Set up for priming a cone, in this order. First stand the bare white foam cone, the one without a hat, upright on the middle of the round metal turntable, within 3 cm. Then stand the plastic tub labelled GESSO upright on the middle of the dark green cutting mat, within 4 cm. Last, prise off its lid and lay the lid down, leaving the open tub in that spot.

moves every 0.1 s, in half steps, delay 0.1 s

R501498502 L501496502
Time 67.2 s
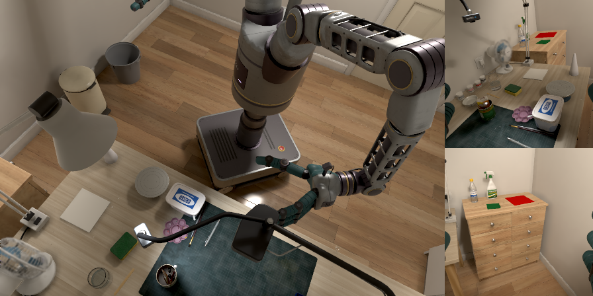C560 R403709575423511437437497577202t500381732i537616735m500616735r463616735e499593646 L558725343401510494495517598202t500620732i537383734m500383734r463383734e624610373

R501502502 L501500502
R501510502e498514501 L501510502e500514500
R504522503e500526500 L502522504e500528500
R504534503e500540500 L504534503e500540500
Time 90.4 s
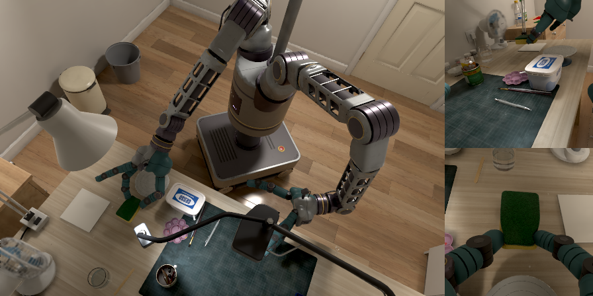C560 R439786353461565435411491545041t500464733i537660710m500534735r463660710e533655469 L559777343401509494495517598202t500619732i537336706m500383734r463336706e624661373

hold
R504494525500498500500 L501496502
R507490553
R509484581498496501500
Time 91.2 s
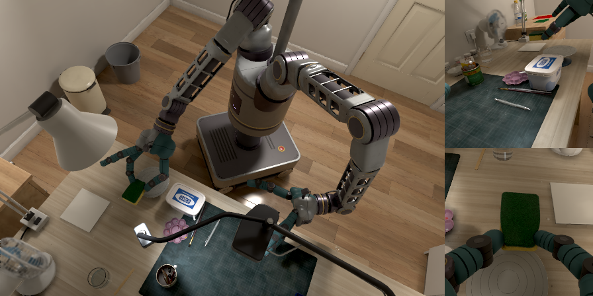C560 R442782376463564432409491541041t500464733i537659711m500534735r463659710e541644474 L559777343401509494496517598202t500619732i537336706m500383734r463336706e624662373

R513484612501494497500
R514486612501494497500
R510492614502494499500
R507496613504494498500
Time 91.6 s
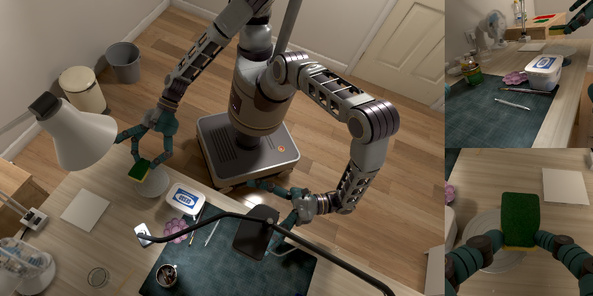C560 R445780399467564430407491536041t500464733i537659711m500534735r463659710e540636480 L559777343401509494496517598202t500619732i537336706m500383734r463336706e623662373

R505500613
R500504613504498495500
R498512614504498495500
R494518614505498497500
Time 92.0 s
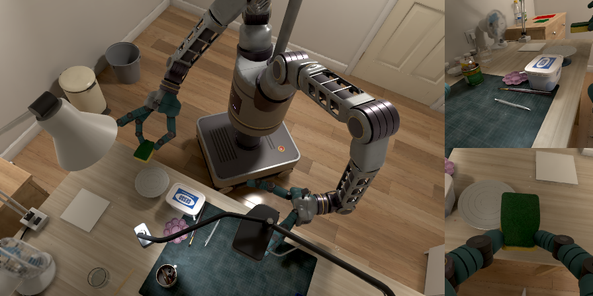C560 R445780422469565431406491534041t500464733i537659711m500534735r463659710e534631486 L559777343401509494496517598202t500619732i537336706m500383734r463336706e623662373

R495522611507498496500
R492522610507500496500
R492524610507502496500
R490528611507502496500
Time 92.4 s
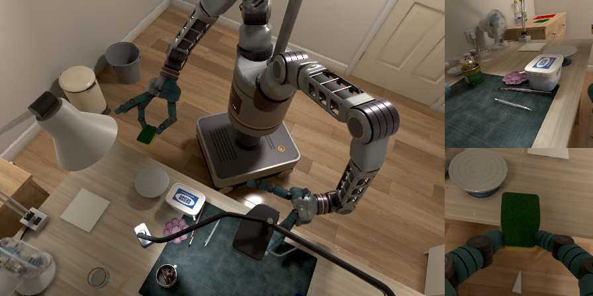C560 R444785445470568433406491533041t500464733i537659710m500534735r463659710e525631491 L559777343401510494496517598202t500619732i537336706m500383734r463336706e624662373

R491532608507500496500
R490544602507500496500e439530500
R491556595507502496500e436546490
R492572581505504497500e429566481
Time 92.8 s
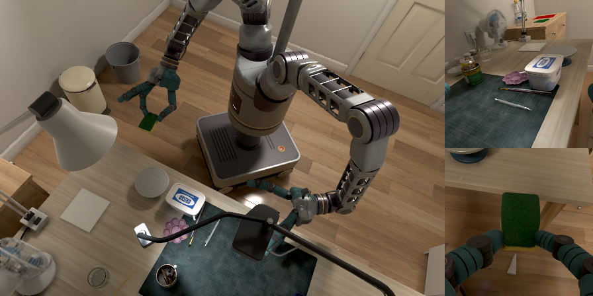C560 R442794467471571436406491533041t500464733i537659710m500534735r463659710e511637492 L559777343401510494495517598202t500619732i537336706m500383734r463336706e624662373

R492584567504504498500e424582476
R493596547502504499500e428596470
R493602531502506499500e439604469
R494606514500506500500e448608466
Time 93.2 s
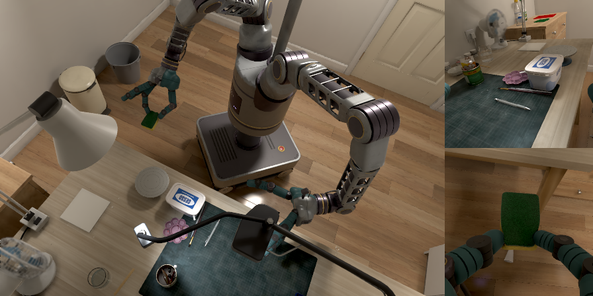C560 R440813479470573438407491535041t500464733i537659710m500534735r463660710e495657487 L559777343401510494495517598202t500619732i537336706m500383734r463336706e624662373

R497606504500506500500e458610468
R497606495e466610470
R496606493501504502500
R497606495499506503500
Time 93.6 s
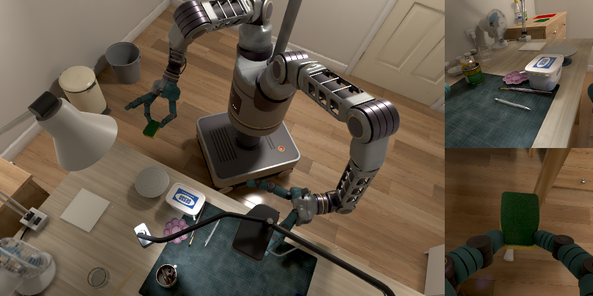C560 R438837479469572438408492538041t500464733i537659710m500534735r463659710e486680482 L559777343401510494495517598202t500619732i537336706m500383734r463336706e624661373

R497606495
R496606493498506501500e485606488
R495606491498506501500
R497606490501506502500
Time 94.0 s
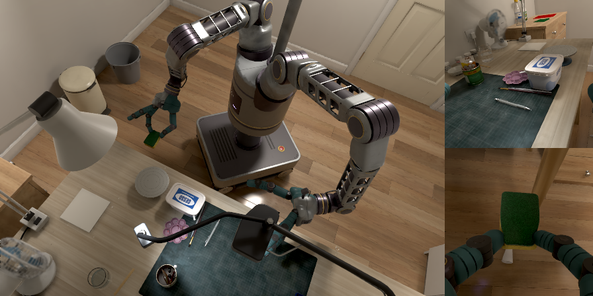C560 R437860478466571438409492541041t500464733i537659710m500534735r463659710e480704481 L559777343401510494495517598202t500619732i537336706m500383734r463336706e623662373

R496606488499506503500
R496606488e499604503
R496606488498504501500e482590523
R492604484499504503500e454578558
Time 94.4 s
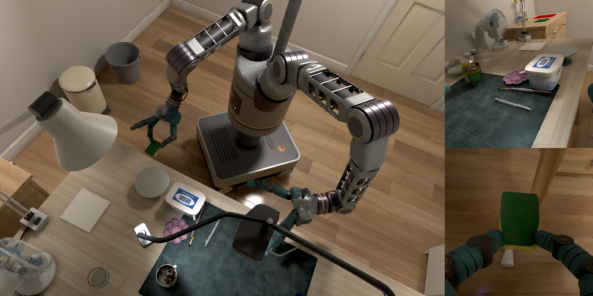C560 R436884475464569438410492543041t500464733i537659710m500534735r463660710e477725484 L559777343401510494495517598202t500619732i537336706m500383734r463336706e624661373

R491604482499506503500e433568587
R493604481498504501500e433574600
R494602480498502501500e444582604 L501496502
R492602480496502502500e457590608
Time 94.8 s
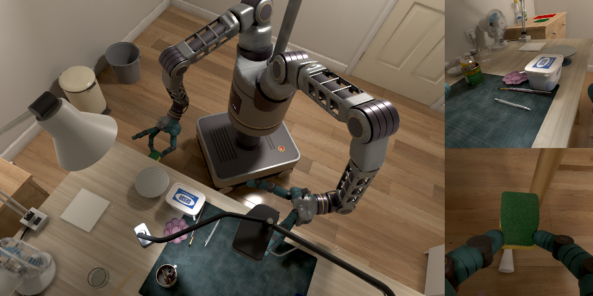C560 R434907471460567437412491546041t500464733i537659710m500534735r463659710e464743504 L559777343401510494496517598202t500619732i537336706m500383734r463336706e624662373

R489600479496504500500e470596611
R490592480e480596609
R492582484498502501500e493592603
R492558489e499570584
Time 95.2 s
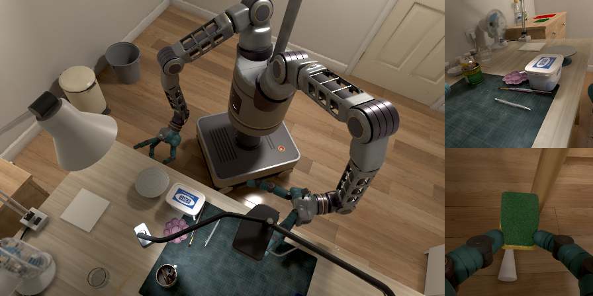C560 R432929466458564436413491549041t500464733i537659711m500534735r463659710e460764527 L558777343401510494496517598202t500619732i537336706m500383734r463336706e624662373

R496536493499500498500e502546560
R495512496e500520530
Re498504510
hold
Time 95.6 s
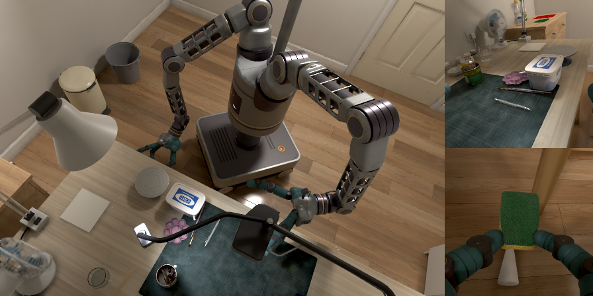C560 R431937465457564436413491549041t500464733i537659711m500534735r463659710e460771535 L558777343401510494496517598202t500619732i537336706m500383734r463336706e624662373

hold
hold
hold
R498498501
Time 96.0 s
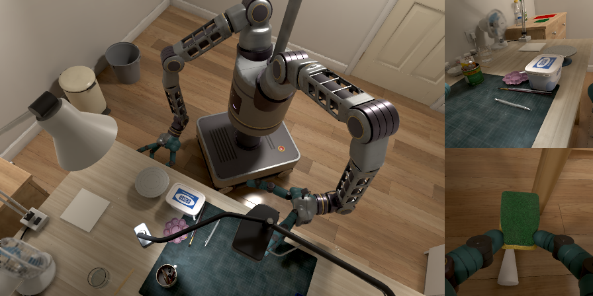C560 R431936465458564436413492549041t500464733i537659711m500534735r463659710e460770535 L558777343401510494495517598202t500619732i537336706m500383734r463336706e624662373

R497498499
hold
hold
hold
R503504510504500495500
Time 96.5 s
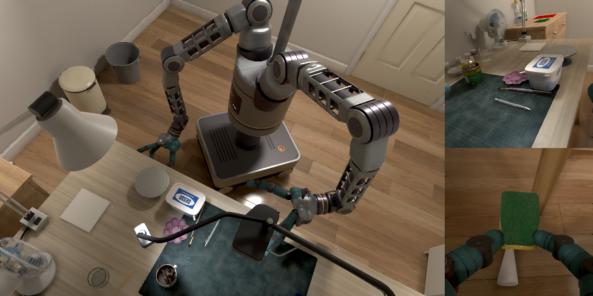C560 R430936465458564436413492549041t500464733i537659711m500534735r463659710e460771535 L559777343401510494495517598202t500619732i537336706m500383734r463336706e624662373

R507512519507498487500
R509518527510496481500
R512522532515494476500
R513524534517494476500
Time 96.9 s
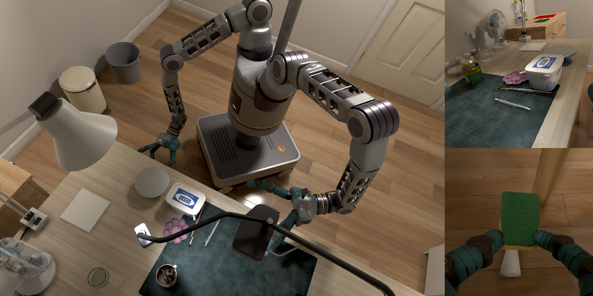C560 R432940469465572439412498547041t500464733i537659711m500534735r463659710e458767536 L558777343401510494495517598202t500619732i537336706m500383734r463336706e624662373

R513524534517494476500
R516524535517492473500
R510522533517494476500
R507520530516494478500
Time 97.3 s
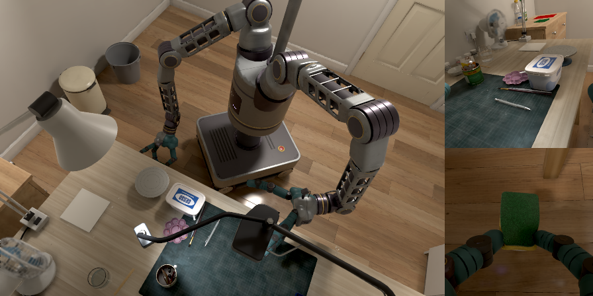C560 R436947476483583447410509544041t500464733i537659711m500534735r463659711e456765541 L558777343401510494495517598202t500619732i537336706m500383734r463336706e624662373

R509516522513494482500
R507514521512496485500e499512528
R507512517513498486500e503508505
R503512510513498491500
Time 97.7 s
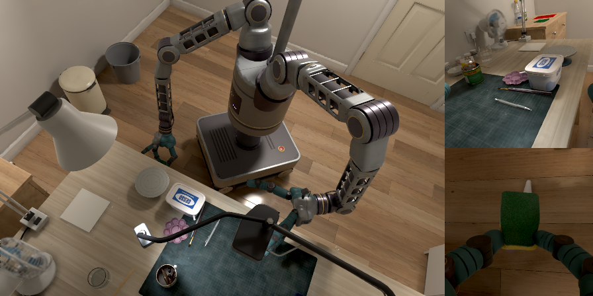C560 R438952481496589455411517542041t500464733i537659711m500534735r463659711e455767546 L559777343401510494495517598202t500619732i537336706m500383734r463336706e624662373

R502510504514498493500
R504510498519500493500
R500508491522502495500
R501506484524502499500
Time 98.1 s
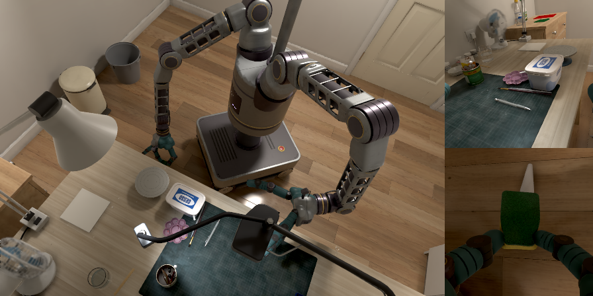C560 R439955482502594465412518544041t500464733i537659711m500534735r463659711e461766527 L558777343401510494495517598202t500619732i537336706m500383734r463336706e624662373

R501508481524502503500
R505510484519502510500
R517514493515502515500e510504486
R537522510510502511500e478514552
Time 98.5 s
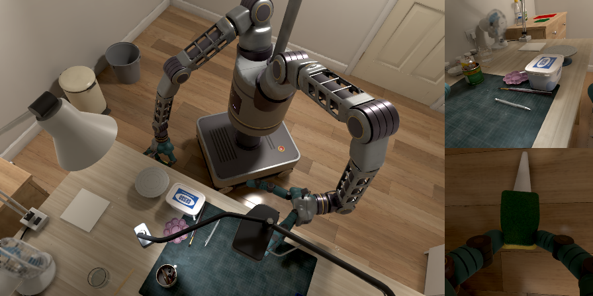C560 R439958480499598479413509548041t500464733i537659711m500534735r463659710e468766513 L558777343401510494495517598202t500619732i537336706m500383734r463336706e623662373

R536518508503502510500e462526596
R510506493497502515500e458536628
R502502487496504518500e474546624
R503504494495504516500e495554604
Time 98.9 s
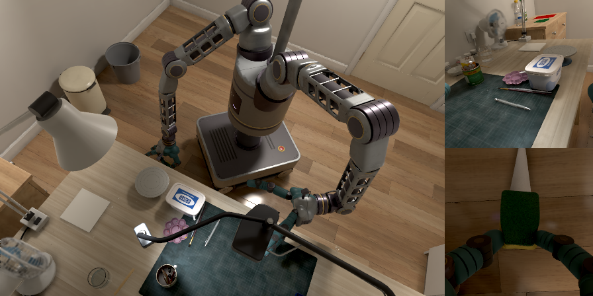C560 R443961479488598482413498549041t500464733i537659711m500534735r463659711e462772533 L559777343401510494495517598202t500619732i537336706m500383734r463336706e624662373

R513508495494502514500m500496499
R506506499495504512500
hold
R504502503
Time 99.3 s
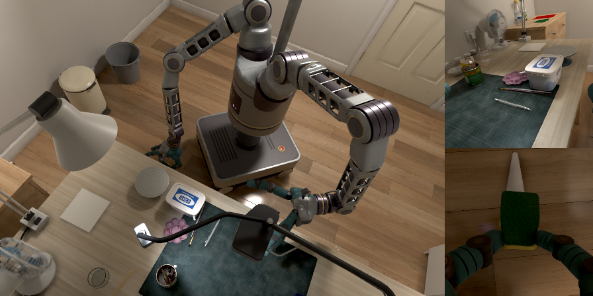C560 R444962479478596482415490551041t500464733i537659711m500534735r463659711e463779543 L558777343401510494496517598202t500619732i537336706m500383734r463336706e624662373

hold
R505498502497500499500
hold
hold
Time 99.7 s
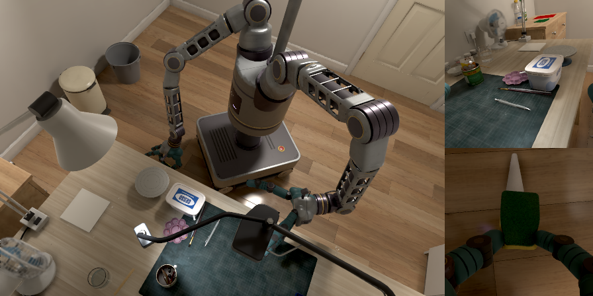C560 R445963479478596481415491552041t500464733i537659711m500534735r463659711e463780545 L558777343401510494495517598202t500619732i537336706m500383734r463336706e624662373

R500498500
R500500500
R503508501
R503518501
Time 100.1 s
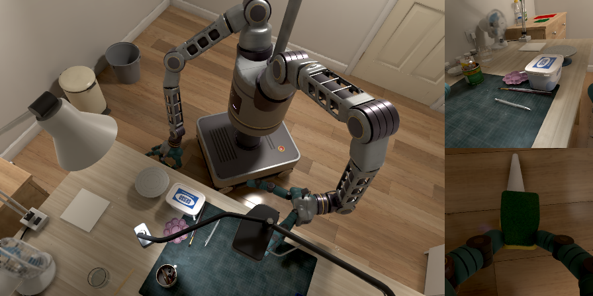C560 R444963479478596481415491552041t500464733i537659711m500534735r463659711e463780545 L559777343401510494495517598202t500619732i537336706m500383734r463336706e624662373

R504524500
R504520503
R509516509
R511512517
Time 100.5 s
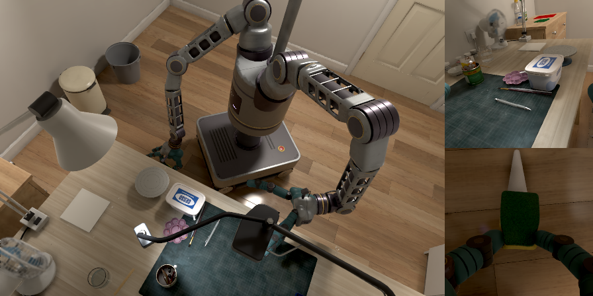C560 R445968479479596481415492551041t500464733i537659711m500534735r463659711e467785544 L558777343401510494495517598202t500619732i537336706m500383734r463336706e624662373

R511508521
R513506520
R514504522
R517502525
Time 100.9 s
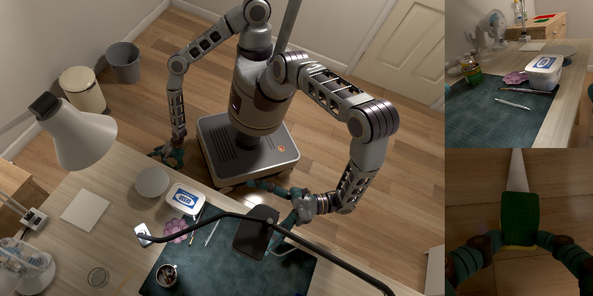C560 R448971483478596481415491552041t500464733i537659711m500534735r463659711e467787548 L558777343401510494495517598202t500619732i537336706m500383734r463336706e624662373

R517500529
R519500533
R520500535
R520500535
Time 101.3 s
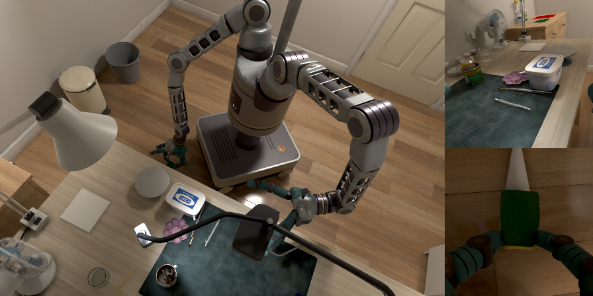C560 R452972490478596481415491552041t500464733i537659711m500534735r463659711e467788556 L558777343401510494495517598202t500619732i537336706m500383734r463336706e624662373

R520500535e502508538
R519498533e502508538
R518498531
R517498525
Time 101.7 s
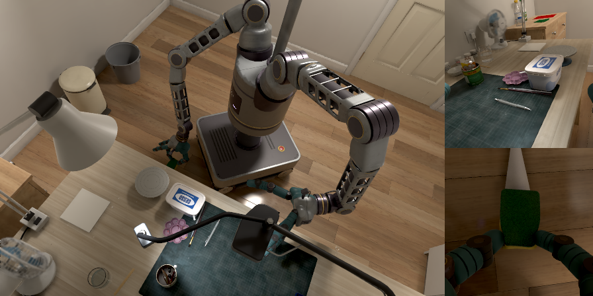C560 R456972497478596481415491552041t500464733i537659711m500534735r463659711e467789564 L558777343401510494496517598202t500619732i537336706m500383734r463336706e624662373

R510500515
hold
hold
R500496500
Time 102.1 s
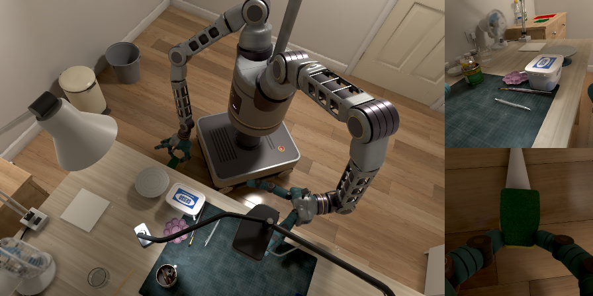C560 R458972499478596480415491552041t500464733i537659711m500534735r463659711e467790566 L558777343401510494495517598202t500619732i537336706m500383734r463336706e624662373

R499492498
R497480495
R494468488502500499500
R488470472505500497500
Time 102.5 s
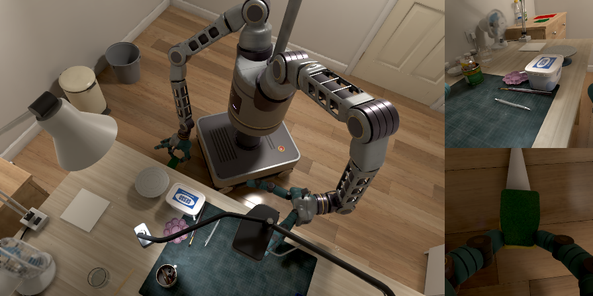C560 R457970498478596481415491552041t500464733i537659711m500534735r463659711e465787565 L558777343401510494495517598202t500619732i537336706m500383734r463336706e624662373

R486480460508500494500
R484488452510500493500
R483492450511500494500
R485498454509498495500
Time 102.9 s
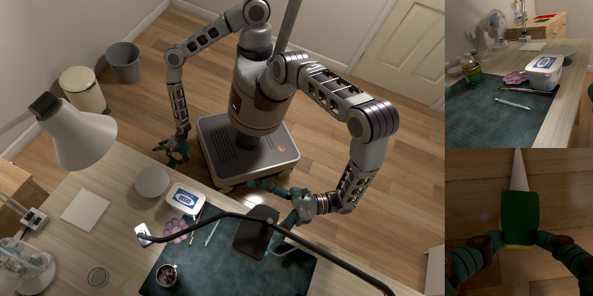C560 R454966490482597485415492552041t500464733i537659711m500534735r463659711e463781547 L558777343401510494495517598202t500619732i537336706m500383734r463336706e623662373

R490504463508498498500
R493514481
R498520496
R500518518498498501500
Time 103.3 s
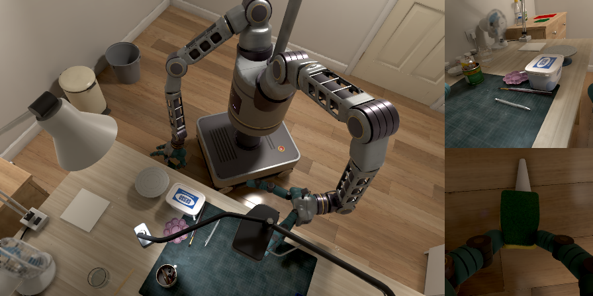C560 R452969484484598490414491551041t500464733i537659711m500534735r463659711e467781535 L558777343401510494495517598202t500619732i537336706m500383734r463336706e623662373

R501510531498496501500
R500504538498494501500
R500502538500492500500
R497502542500492500500
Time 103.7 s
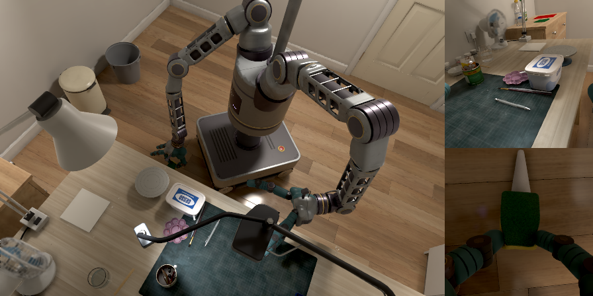C560 R452972490484598489412491547041t500464733i537659711m500534735r463659711e466783541 L559777343401510494495517598202t500619732i537336706m500383734r463336706e624662373

R494502541500494500500
R494502541500494500500
R493500539500494500500
R493500539500494500500
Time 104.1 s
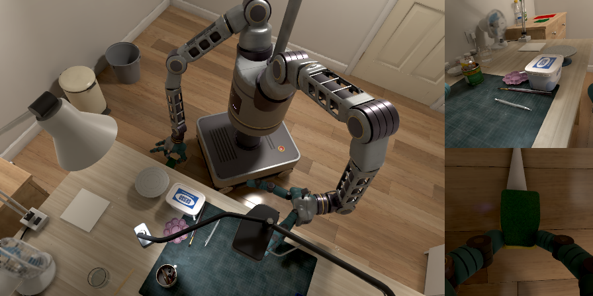C560 R451973498485598488410491542041t500464733i537659711m500534735r463659711e464783548 L558777343401510494496517598202t500619732i537336706m500383734r463336706e624662373

R491498539500492500500
R490498541500492500500
R489498540500492500500
R494498539500492500500
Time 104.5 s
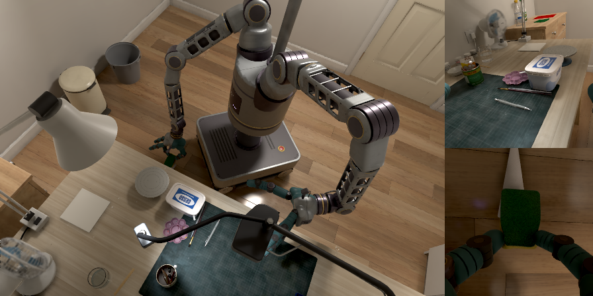C560 R449973507485598487408491537041t500464733i537659711m500534735r463659711e463782554 L558777343401510494495517598202t500619732i537336706m500383734r463336706e624662373

R491496539500494500500
R489496535500494500500
R490498528
R497498515500498500500
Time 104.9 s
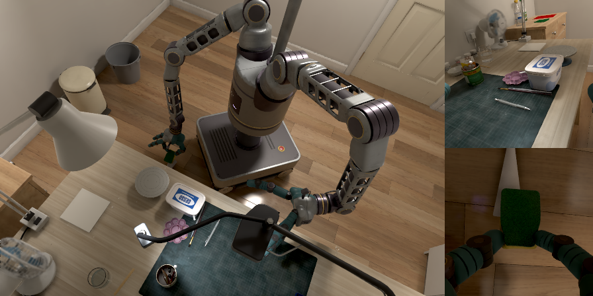C560 R447973514486598486406491532041t500464733i537659711m500534735r463659711e462782560 L559777343401510494495517598202t500619732i537336706m500383734r463336706e624662373

hold
hold
R499494498502500499500
R497480495e492486493
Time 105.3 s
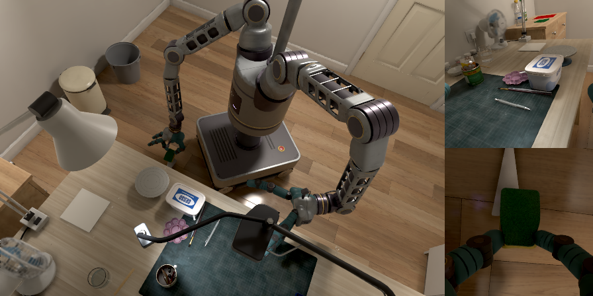C560 R447973515486598486406491532041t500464733i537659711m500534735r463659711e461781560 L558777343401510494495517598202t500619732i537336706m500383734r463336706e624662373

R497466490e483476498
R508468480502502499500e485474485
R524478472502506499500e493482465
R534488466504508498500e501492454
